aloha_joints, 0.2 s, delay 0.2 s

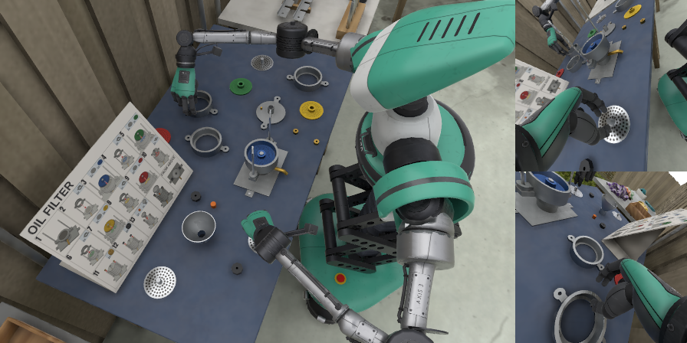R joints 83 40 -60 46 105 -86 -80, 626 -298 839, -2 1 -100, 15 99 1, 34, tips 15 22 124, 24 72 125, 6 71 125, -10 40 66, -21 39 59. L joints 64 77 -63 128 95 -54 -30, 400 168 831, 0 0 -100, -29 96 0, 24, tips 15 -27 124, 24 -66 125, 6 -66 126, -10 -40 66, -21 -39 60. Torso joints 184. Base. Camera 420 562 1810, -1 -52 -85, -100 2 -1
[1.119, 1.344, -1.107, 2.226, 1.664, -0.939, -0.529, 0.25, 0.015, -0.027, 0.124, 0.024, -0.066, 0.125, 0.006, -0.066, 0.126, -0.010, -0.040, 0.066, -0.021, -0.039, 0.060, 1.445, 0.694, -1.048, 0.798, 1.826, -1.508, -1.396, 0.35, 0.015, 0.022, 0.124, 0.024, 0.072, 0.125, 0.006, 0.071, 0.125, -0.010, 0.040, 0.066, -0.021, 0.039, 0.059, 0.184, 0.000, 0.000, 0.000]

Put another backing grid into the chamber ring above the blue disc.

[1.119, 1.345, -1.107, 2.227, 1.664, -0.939, -0.529, 0.25, 0.015, -0.027, 0.124, 0.024, -0.065, 0.125, 0.006, -0.066, 0.126, -0.010, -0.040, 0.065, -0.021, -0.039, 0.060, 1.413, 0.668, -1.044, 0.748, 1.817, -1.488, -1.450, 0.28, 0.015, 0.026, 0.124, 0.024, 0.069, 0.125, 0.006, 0.067, 0.125, -0.010, 0.040, 0.066, -0.022, 0.039, 0.060, 0.184, 0.000, 0.000, 0.000]
